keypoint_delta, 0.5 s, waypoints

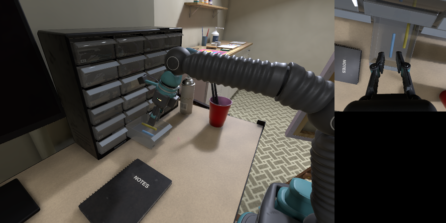R -43 323 509, -33 94 13, 39 1 92, 26. Camera 432, 1 49 87, 100 -2 0

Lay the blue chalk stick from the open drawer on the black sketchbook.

R473501508527510504545508495
